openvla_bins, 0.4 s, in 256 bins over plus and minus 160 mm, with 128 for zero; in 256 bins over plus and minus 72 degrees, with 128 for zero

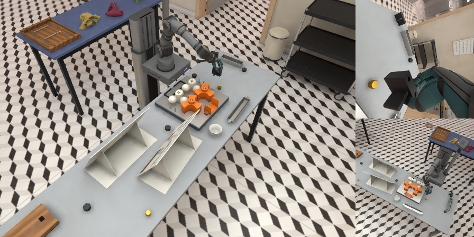R 288 -332 1828, 39 81 45, 62 -59 52, 17, tips 13 23 104, 20 52 105, 6 53 104. Base. Camera 1334, 1 -66 -75

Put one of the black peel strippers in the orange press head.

126 128 127 128 128 128 6 128 128 128 128 128 128 128 128 128 81 93 128
